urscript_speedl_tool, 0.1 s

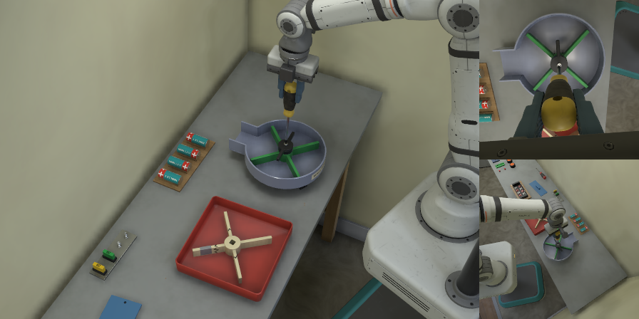R 122 1003 1091, 0 100 0, 91 0 -41, 31. Base. Camera 1268, 0 75 66, 100 0 0

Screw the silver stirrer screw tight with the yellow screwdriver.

speedl(in_tool([-0.007, -0.014, -0.008, 0.02, -0.01, -2.23]), a=5)
rq_move(253)
set_base([0.000, 0.000, 0.00])
